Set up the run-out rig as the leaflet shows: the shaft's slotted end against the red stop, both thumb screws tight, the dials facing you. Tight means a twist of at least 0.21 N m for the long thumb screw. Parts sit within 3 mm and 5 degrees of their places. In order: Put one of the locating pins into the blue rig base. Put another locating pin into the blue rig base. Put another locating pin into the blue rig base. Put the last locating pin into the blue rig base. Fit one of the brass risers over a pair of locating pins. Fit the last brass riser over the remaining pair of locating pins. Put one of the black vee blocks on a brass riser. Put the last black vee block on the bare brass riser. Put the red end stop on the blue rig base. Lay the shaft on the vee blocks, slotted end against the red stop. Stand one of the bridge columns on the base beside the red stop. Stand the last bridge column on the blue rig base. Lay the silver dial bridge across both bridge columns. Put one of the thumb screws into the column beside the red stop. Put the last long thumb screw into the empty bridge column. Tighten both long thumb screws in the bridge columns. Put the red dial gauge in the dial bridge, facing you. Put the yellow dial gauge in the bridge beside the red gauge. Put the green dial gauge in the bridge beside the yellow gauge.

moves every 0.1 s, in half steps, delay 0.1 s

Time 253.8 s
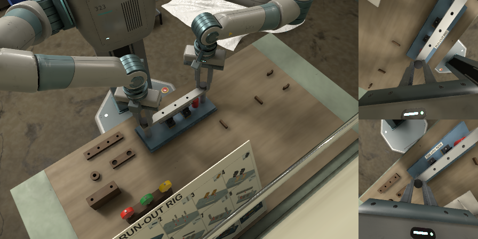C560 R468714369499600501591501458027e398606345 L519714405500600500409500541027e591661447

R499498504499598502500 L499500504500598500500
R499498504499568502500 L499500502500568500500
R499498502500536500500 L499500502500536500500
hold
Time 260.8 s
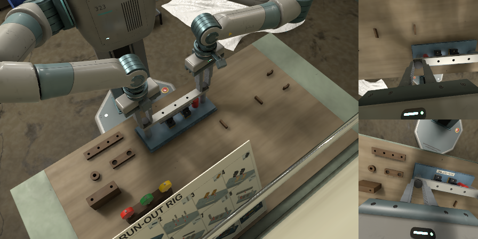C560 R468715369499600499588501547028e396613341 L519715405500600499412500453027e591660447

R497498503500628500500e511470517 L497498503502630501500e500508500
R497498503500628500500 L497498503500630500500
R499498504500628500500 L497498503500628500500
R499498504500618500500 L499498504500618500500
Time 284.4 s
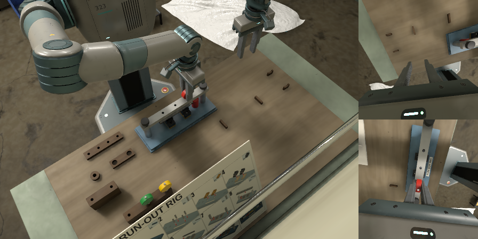C560 R504715395500600500440500580015e437619351 L559705435500600500411500454043e600657506

hold
R497498501500500500516
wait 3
R497496501
R497488501
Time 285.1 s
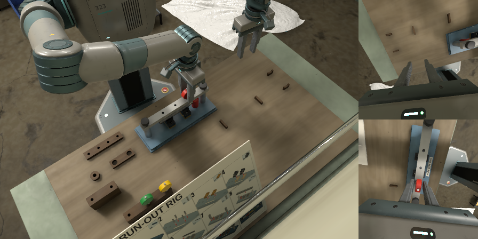C560 R504715395500600500440500580031e437619351 L559705435500600500411500454043e600657506

R497476501
R497456501
R496440500
R496430499
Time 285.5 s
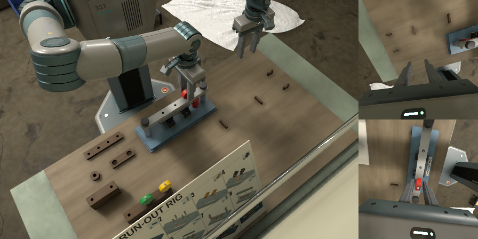C560 R504709395500600500441500580031e435616351 L559705435500600500411500454043e600657506

R494432489
R488446463
R481466433500500500507
R474488405
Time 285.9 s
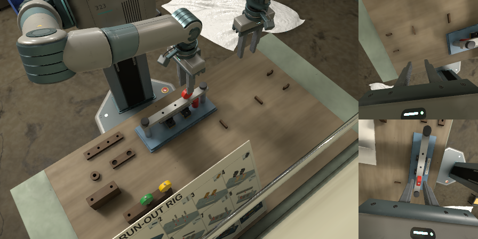C560 R503698391500600500440500580032e429612350 L559705435500600500411500454043e600657506

R469504390e441522465
R470514383e443526465
R470518383
R470520383
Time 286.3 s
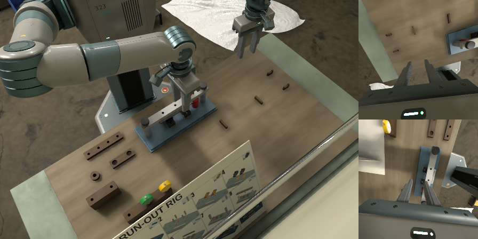C560 R499699370500600501440500580038e417616343 L559705435500600500411500454043e600657506

R470520382
R470520382
R468520381
R468520383
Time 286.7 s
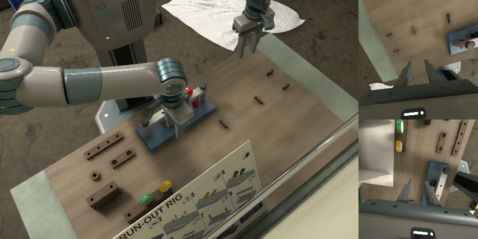C560 R494703349500600501440499580038e409623338 L559705435500600500411500454043e600657506

R470518383e473528486
R472518389
R473518398
R477520414
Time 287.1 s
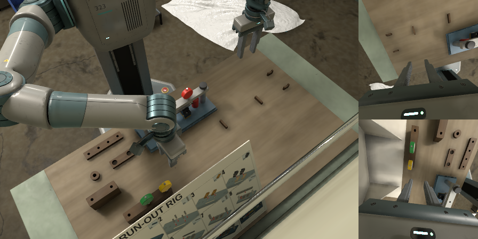C560 R489707327500600501440499580038e404629336 L559705435500600500411500454043e600657506

R480520435
R489520462
R494518483
hold
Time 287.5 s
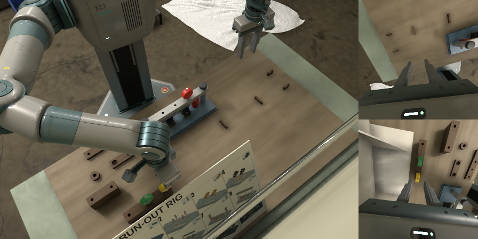C560 R486711316500600501440499580038e403632334 L559705435500600500411500454043e600657506

hold
hold
hold
hold
R497508501
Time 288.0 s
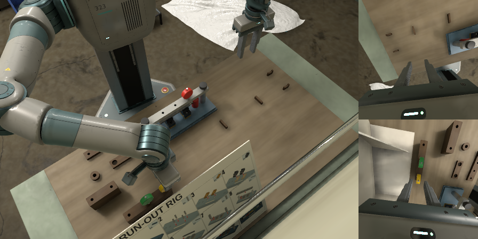C560 R486712316500600500440500580038e403633334 L559705435500600500411500454043e600657506

R499520504
R499532504500502500500
R500538504
R499542502
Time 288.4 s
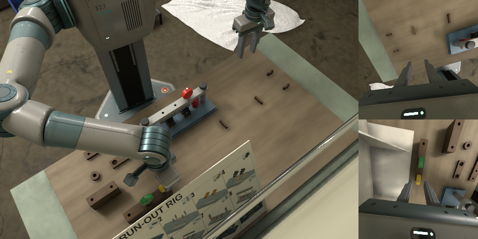C560 R486717316500600500441500581038e404635334 L559705435500600500411500454043e600657506

R499544502
R497542501
R497540501
R497532501
